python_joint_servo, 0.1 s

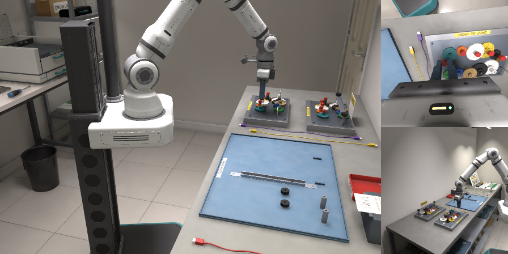R joints -17 32 106 0 42 36, 554 146 117, -1 -1 -100, 33 94 -1, 14. Torso joints 552. Base. Camera 174 -1234 615, 5 91 -42, 100 -5 0
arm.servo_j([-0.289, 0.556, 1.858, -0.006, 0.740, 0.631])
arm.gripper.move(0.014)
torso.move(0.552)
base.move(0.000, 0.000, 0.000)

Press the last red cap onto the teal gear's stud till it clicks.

arm.servo_j([-0.313, 0.596, 1.835, 0.002, 0.720, 0.649])
arm.gripper.move(0.000)
